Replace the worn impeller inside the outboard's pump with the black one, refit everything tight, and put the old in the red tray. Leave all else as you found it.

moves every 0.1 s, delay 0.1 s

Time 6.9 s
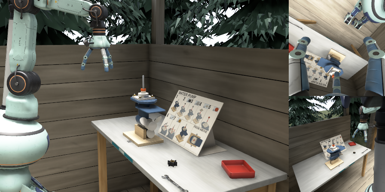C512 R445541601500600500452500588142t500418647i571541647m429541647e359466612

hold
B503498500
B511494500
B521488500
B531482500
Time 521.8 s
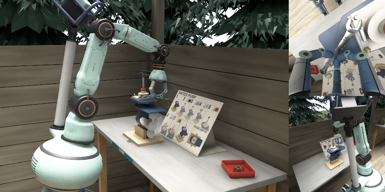C512 R511586646489598484553519583007t500481633i506505633m494504633e446497615

R494503502500500501500
R498503501
R500503500
R499502498
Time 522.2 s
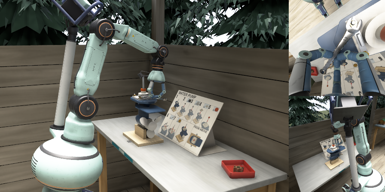C512 R509588647488598484552520583007t500481633i506505633m494504633e446497615

R499500497
R499500498
R500500500
R501500502
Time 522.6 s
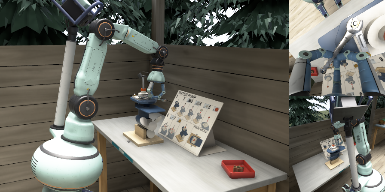C512 R509588646488598484552520583007t500481633i506505633m494504633e445497614

R501501503
hold
R500501501
R499501499500501500500
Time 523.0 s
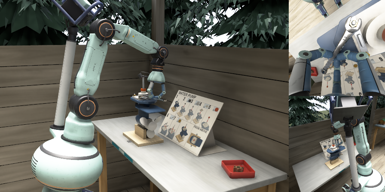C512 R509588647488598484552520583007t500481634i506504633m494504633e446497615

R497500495500506500500
R496500492500511500500
R494500491500515500500
R493500490500517499500
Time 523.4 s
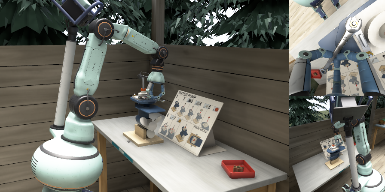C512 R508589645486598485561520576007t500481633i506505633m494504633e445497614

R491499489502519497500
R489499488504520495500
R487499489506520492500
R486499490506521489500
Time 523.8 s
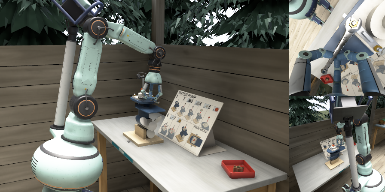C512 R504589640490599495584511553007t500481633i506505633m494505633e435494609

R485499491506521488500
R484499492505520489500
R486499494503517492500
R489499496501513495500
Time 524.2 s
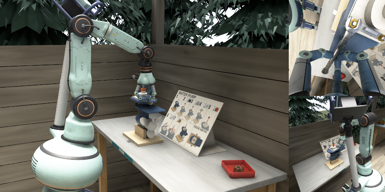C512 R498588636506600503596494527008t500482632i506507633m494507634e420493603

R492500498500509498500
R494500499500506499500
hold
hold
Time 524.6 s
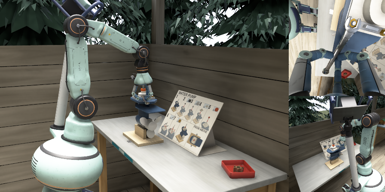C512 R497588636509600502598491517008t500483632i506507634m494507634e417493601

hold
R501500501500495500500
R504500502500490501500
R506500499499491503500
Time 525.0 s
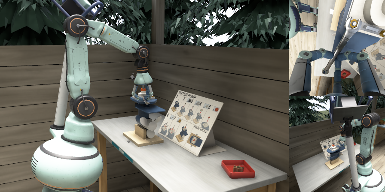C512 R497588636508600503597491522008t500482632i506507634m494507634e417493601

R508499496499494504500
R508499493498497506500
R507498491498499508500
R506495492497500510500
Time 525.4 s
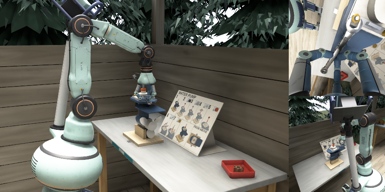C512 R500588634500600501596500529007t500481633i506505633m494505633e423493605

R504492494496501510500
R497488497498505507500
R488483500499511502500
R476482507500519500500
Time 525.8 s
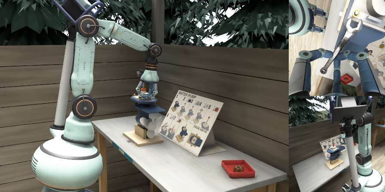C512 R500583632488599498596512524007t500481633i506504633m494504633e429494608

R467487515500525500500
R463494521500527501500
R462501524500527501500
R467509524501523501500
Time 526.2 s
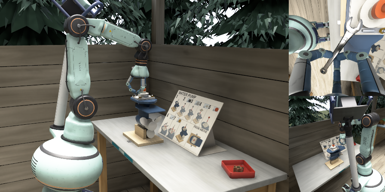C512 R485579639489599502598512487007t500481633i506504633m494504633e418493601

R476515521501517501500
R487516516501510501500
R495514511501504501500
R498508505
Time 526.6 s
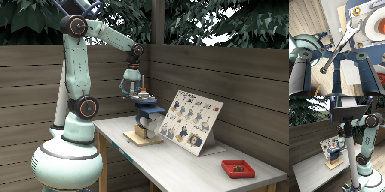C512 R477585647489599505593512466007t500481633i506504633m494504633e417494595

hold
hold
hold
hold
R503501504502498507500
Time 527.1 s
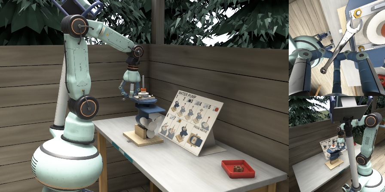C512 R476586648488599505593513466007t500481633i506504633m494504633e418494596

R506501508503497513500
R506503509502498510500
R503504508501499504500
R500503505
